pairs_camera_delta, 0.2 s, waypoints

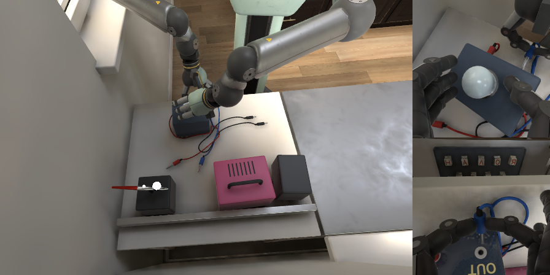R -28 -150 861, 16 69 70, 98 -19 -2, 8, tips 0 -14 129, 23 78 145, 0 11 131, -23 78 145. L -58 -104 726, -48 4 88, 82 -34 46, 59, tips 0 38 145, 23 -38 146, 0 -38 147, -23 -38 147. Base. Camera 1470, -6 -47 -88

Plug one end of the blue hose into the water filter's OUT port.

R: position x=-1 y=-2 z=-4 rotation rx=+0.4 ry=-0.6 rz=+0.3 grip=-8 thumb thumb_x=+0 thumb_y=+4 thumb_z=-3 index index_x=+0 index_y=+0 index_z=+0 middle middle_x=+0 middle_y=-9 middle_z=-5 ring ring_x=+0 ring_y=-1 ring_z=+1 | L: position x=-1 y=+1 z=+0 rotation rx=-0.2 ry=-0.2 rz=+0.1 grip=+2 thumb thumb_x=+0 thumb_y=+1 thumb_z=+0 index index_x=+0 index_y=+0 index_z=+0 middle middle_x=+0 middle_y=+0 middle_z=+0 ring ring_x=+0 ring_y=-1 ring_z=+0 | base forward=+0 left=+0 turn_left=+0.0
